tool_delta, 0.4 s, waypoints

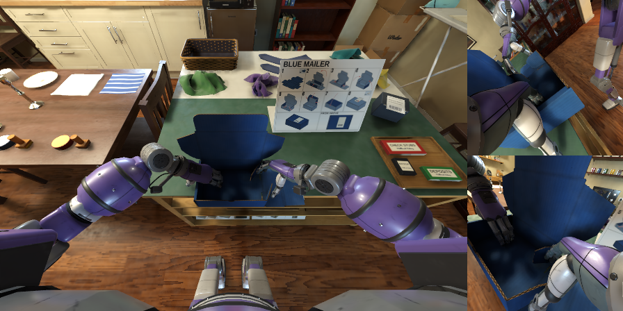R 119 530 226, -34 93 -15, -39 1 92, 86, tips 15 -4 125, 21 97 126, 4 97 126, -13 97 122. L -112 558 228, -4 100 8, -100 -4 -1, 96, tips 15 12 123, 21 -106 124, 4 -106 125, -12 -107 121. Base. Head 0 57. Camera 577, 0 84 54, 100 0 0

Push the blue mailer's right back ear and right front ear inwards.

R534516514493500516509t500498500i500510498m500503500r500503499 L502501510495502500500t500500500i500500500m498494501r500500500 B500500500
